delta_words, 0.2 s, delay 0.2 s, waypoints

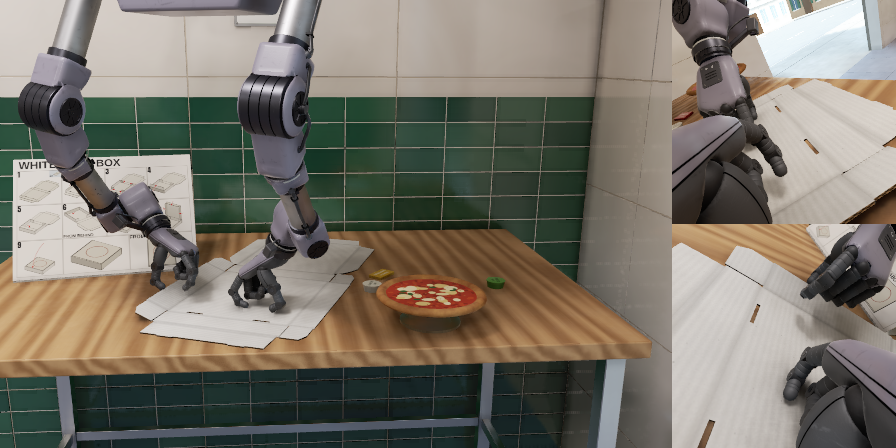R -156 505 1278, 9 99 -6, -85 11 52, 32, tips 14 14 111, 24 77 107, 5 44 74, -11 40 66, -27 37 59. L -342 481 1334, 2 96 -28, -92 13 37, 35, tips 15 -12 111, 24 -80 113, 5 -44 74, -11 -40 66, -27 -38 60. Base. Camera 506, 0 24 97, 100 0 0

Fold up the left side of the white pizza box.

R right 1 down 13 near 7 tipnear 1 tipright 2 open 15t504497502i502527506m500500500r500500500l500500500 L right 14 up 4 near 5 tipright 1 close 16t499487493i500500500m500500500r500500500l500500500 B500500500
